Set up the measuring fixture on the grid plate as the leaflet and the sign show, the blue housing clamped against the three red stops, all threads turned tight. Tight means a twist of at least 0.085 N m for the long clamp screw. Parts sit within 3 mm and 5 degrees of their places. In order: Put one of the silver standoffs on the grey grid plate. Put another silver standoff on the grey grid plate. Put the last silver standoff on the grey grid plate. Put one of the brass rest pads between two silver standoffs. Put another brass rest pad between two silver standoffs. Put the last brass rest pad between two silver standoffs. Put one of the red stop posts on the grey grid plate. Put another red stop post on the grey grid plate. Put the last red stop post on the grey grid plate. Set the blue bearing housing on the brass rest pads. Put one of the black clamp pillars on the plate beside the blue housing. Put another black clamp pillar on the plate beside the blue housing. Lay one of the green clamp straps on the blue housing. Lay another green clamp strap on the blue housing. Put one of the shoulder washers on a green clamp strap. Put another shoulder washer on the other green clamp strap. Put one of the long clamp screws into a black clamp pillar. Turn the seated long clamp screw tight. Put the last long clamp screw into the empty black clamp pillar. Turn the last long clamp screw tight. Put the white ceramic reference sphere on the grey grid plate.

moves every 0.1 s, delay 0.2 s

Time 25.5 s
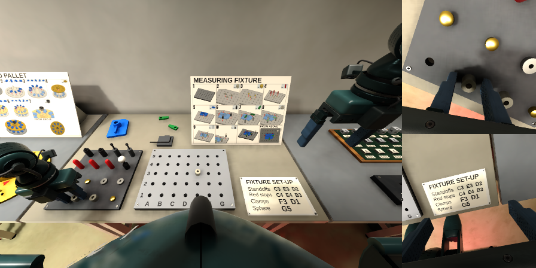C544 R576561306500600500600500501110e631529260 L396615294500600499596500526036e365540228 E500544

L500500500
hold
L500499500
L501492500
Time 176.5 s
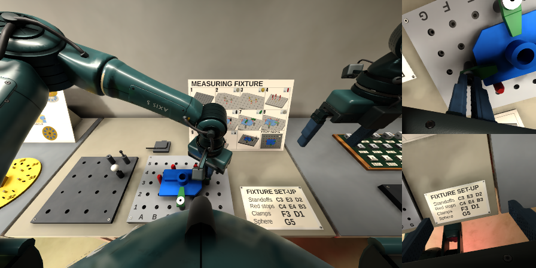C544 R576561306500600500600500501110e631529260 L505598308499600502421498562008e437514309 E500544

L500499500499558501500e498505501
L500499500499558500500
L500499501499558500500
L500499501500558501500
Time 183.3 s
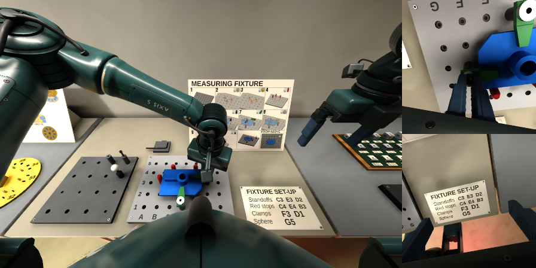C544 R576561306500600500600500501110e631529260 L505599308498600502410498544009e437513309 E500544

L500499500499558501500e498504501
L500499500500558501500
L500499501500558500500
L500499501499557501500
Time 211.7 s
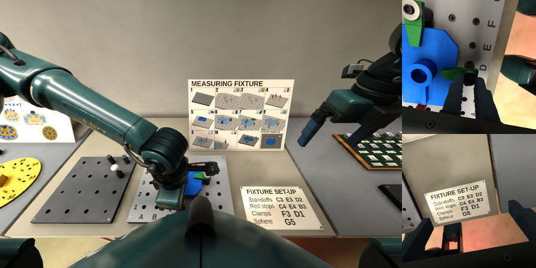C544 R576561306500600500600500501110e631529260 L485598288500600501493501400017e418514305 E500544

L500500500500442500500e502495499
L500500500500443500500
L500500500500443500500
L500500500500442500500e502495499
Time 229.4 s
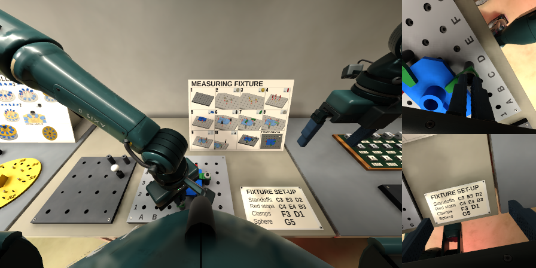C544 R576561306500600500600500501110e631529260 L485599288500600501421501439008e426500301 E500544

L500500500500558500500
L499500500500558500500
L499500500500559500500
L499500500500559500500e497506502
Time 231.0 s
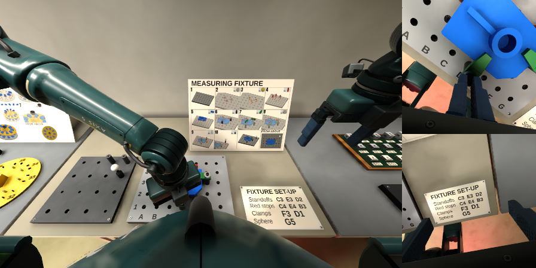C544 R576561306500600500600500501110e631529260 L485599288500600501593500537008e420510304 E500544

hold
hold
L500500501500523501500e501498501
L500500501500542500500
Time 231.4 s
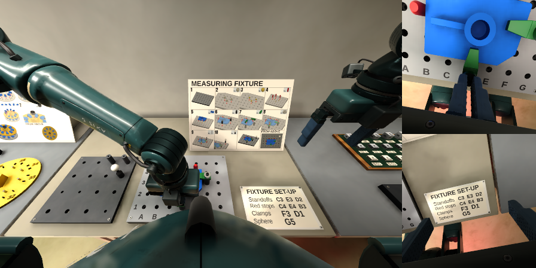C544 R576561306500600500600500501110e631529260 L485599288500600501600500496008e419512305 E500544

L500500501500533500500
hold
L499500500
hold
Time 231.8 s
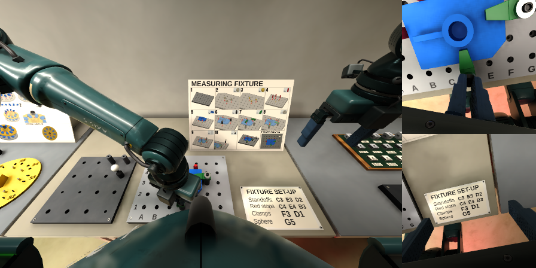C544 R576561306500600500600500501110e631529260 L485599288500600500591500458009e419513305 E500544

L499500500500500500510
hold
hold
hold
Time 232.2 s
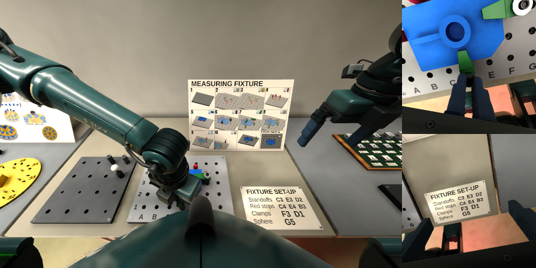C544 R576561306500600500600500501110e631529260 L485599288500600501590500456018e419513305 E500544

L500498500
L498492501500499500500
L493485503500498500500
L481483509500494500500e473489484
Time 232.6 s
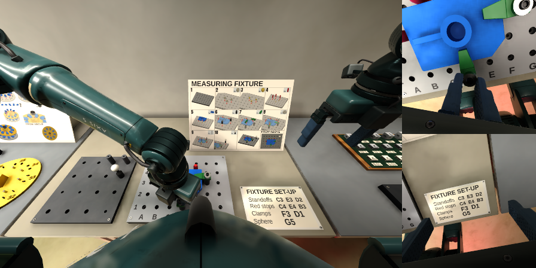C544 R576561306500600500600500501110e631529260 L485598288500600500590500457018e419512305 E500544

L467486515500491500500
L458490519500489500500
L455494520500489500522
L455497520500489501500e454507467
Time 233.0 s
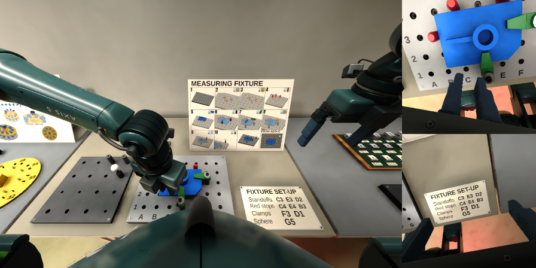C544 R576561306500600500600500501110e630529260 L475592293500600500594500466018e408509298 E500544

L454499521500489501500e458509465
L453500522501489501500e463513465
L454501522501489501500e468515466
L454501522500489501500e473516468
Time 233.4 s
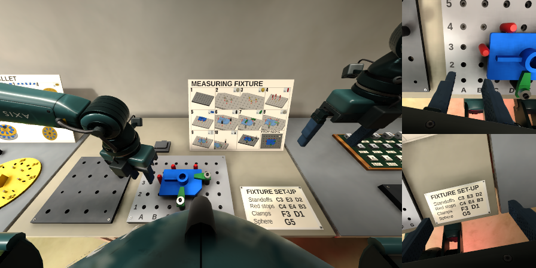C544 R576561306500600500600500501110e631529260 L455591301500600500598500481041e388513284 E500544

L454503522500489500500e478517470
L457505520500491500500e481520474
L461508518500494501500e486521481
L471510513e492513488
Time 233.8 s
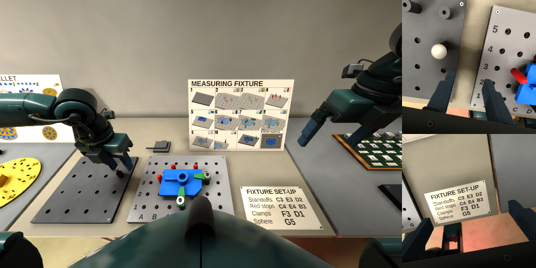C544 R576561306500600500600500501110e631529260 L435592310500600500600500497040e376520270 E500544

L482511509
L492507505
hold
hold
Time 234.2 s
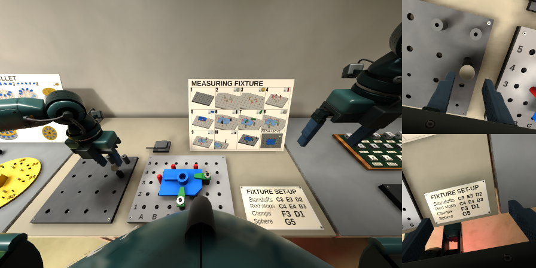C544 R576561306500600500600500501110e631529260 L425595315500600500600500501040e372526264 E500544

hold
L500506500
L500513500
L500516500
L500515500
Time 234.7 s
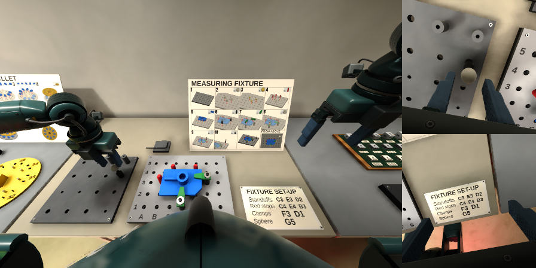C544 R576561306500600500600500501110e631529260 L424597315499600500600501501040e372526264 E500544

L500513500e498508500
L500512500e498509500
hold
L500502500
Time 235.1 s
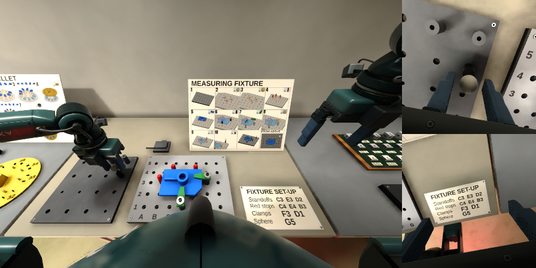C544 R576561306500600500600500501110e631529260 L424604315499600500600501500040e372529265 E500544

hold
L500500500500500500460
hold
hold
hold
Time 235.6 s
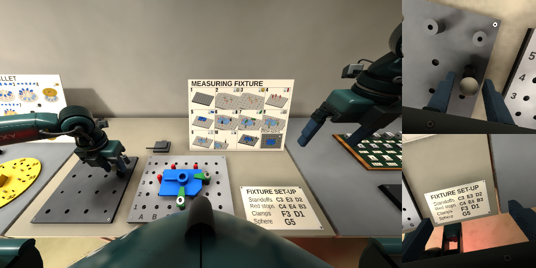C544 R576561306500600500600500501110e631529260 L424605315499600500600501500038e372530266 E500544

hold
hold
L500495500
L501487500
L506476501
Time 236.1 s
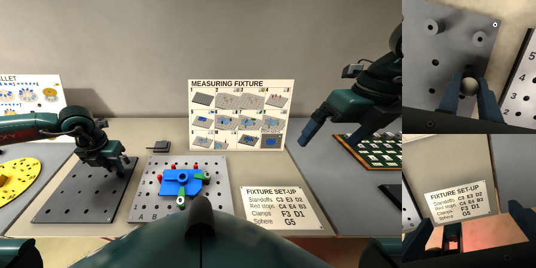C544 R576561306500600500600500501110e631529260 L424605315499600500600501500023e372530266 E500544

L515467502
L527466504
L540472505
L547481506500500500500e525479536
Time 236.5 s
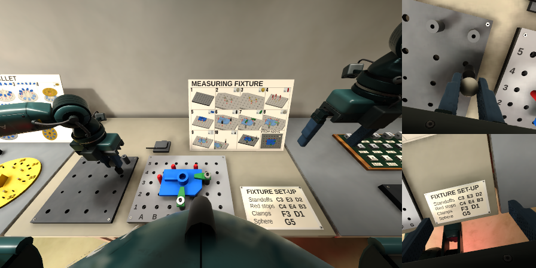C544 R576561306500600500600500501110e631529260 L427596315499600500600501501023e372528266 E500544

L551487507e532479539
L552492508e534483538
L553497507e537488537
L552499507e541490535
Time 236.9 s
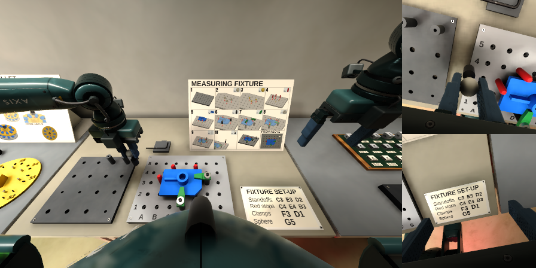C544 R576561306500600500600500501110e631529260 L449586319499600500600501501023e387518285 E500544

L552500507e544492532
L553500507
L553500508
L552501508
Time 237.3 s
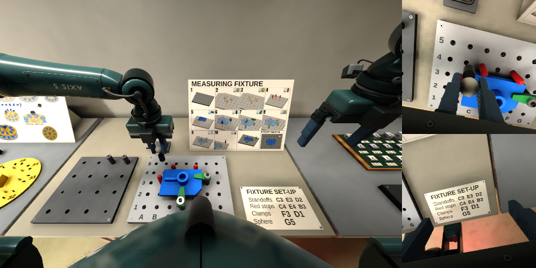C544 R576561306500600500600500501110e631529260 L468586321499600500600501501023e400515296 E500544

L552502507
L552505507e549501515
L551509507
L546515507
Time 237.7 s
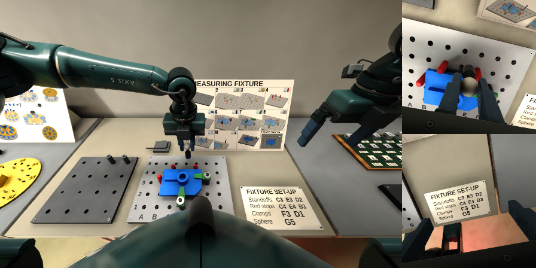C544 R576561306500600500600500501110e631529260 L491586325499600500600501501023e420515306 E500544

L539521506
L528524505
L515523503
L506517502
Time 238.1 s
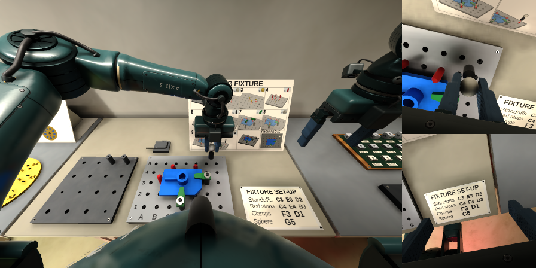C544 R576561306500600500600500501110e631529260 L510592327499600500600501501023e440519311 E500544

L501508501
hold
hold
L500502501
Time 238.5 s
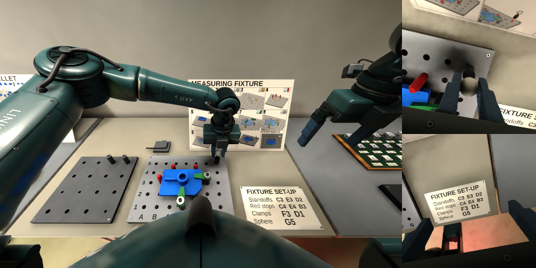C544 R576561306500600500600500501110e631529260 L515599328499600501600501501023e445523312 E500544

L500505501
L500506501
L500506500
L499506500
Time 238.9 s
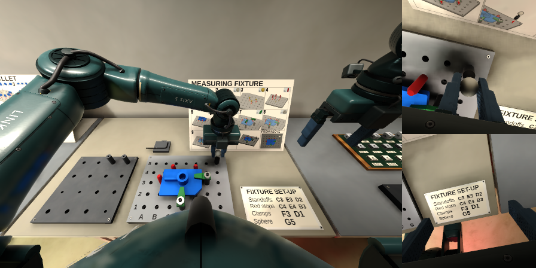C544 R576561306500600500600500501110e631529260 L515601329499600501600501501023e445524312 E500544

L499507500
L499508500
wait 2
L500504500
L500500500
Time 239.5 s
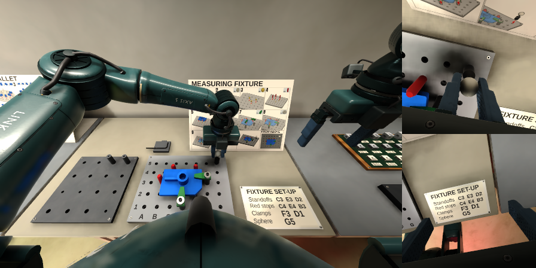C544 R576561306500600500600500501110e631529260 L515601329500600501600500501023e445525312 E500544

L499499500
L499497500
hold
hold
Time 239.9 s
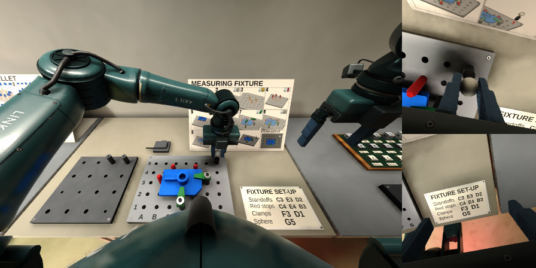C544 R576561306500600500600500501110e631529260 L515601329499600501600501501023e445524312 E500544

hold
L500500499
L500501499
L500503499
L500505500
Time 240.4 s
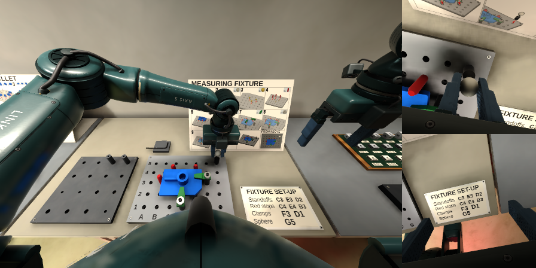C544 R576561306500600500600500501110e631529260 L515600328499600501600501501023e445524312 E500544

L501506500
L500505500
L500503500
hold
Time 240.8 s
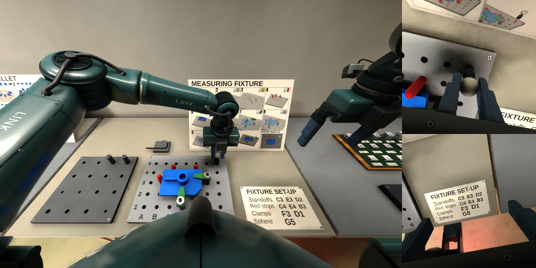C544 R576561306500600500600500501110e631529260 L515602328499600501600501501023e445525312 E500544

hold
L500501500500500500514
hold
hold
hold
